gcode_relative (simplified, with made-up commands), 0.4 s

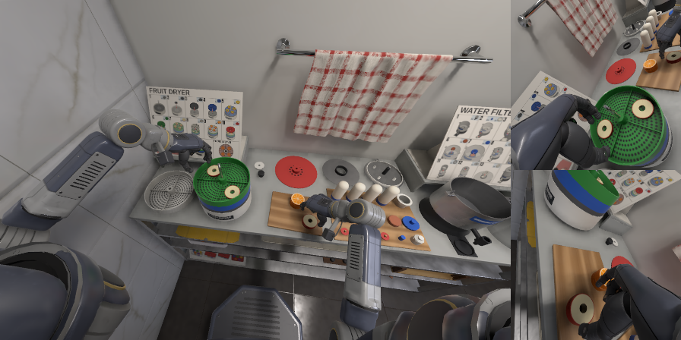R 424 -180 867, 6 -4 -100, 72 70 2, 46, tips 15 5 125, 15 89 125, 6 43 74, -10 40 66, -22 39 60. L 477 228 1070, 6 -1 -100, -76 65 -5, 47, tips 15 -15 125, 24 -78 126, 6 -77 125, -10 -40 66, -22 -39 60. Base. Head 5 50. Camera 109 9 1500, 64 6 -77, 9 -100 0

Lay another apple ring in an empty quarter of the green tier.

T1 G91 G1 X0.0 Y0.0 Z0.0 A0.0 B0.0 C0.0 S46.6
T2 G91 G1 X9.5 Y48.5 Z-18.2 A-6.1 B2.2 C14.3 S43.1
T2 M100 (thumb) 0.0 -4.5 -0.5
T2 M100 (index) -0.5 1.1 -0.5
T2 M100 (middle) 0.0 0.6 0.0
T2 M100 (ring) 0.1 0.0 0.6
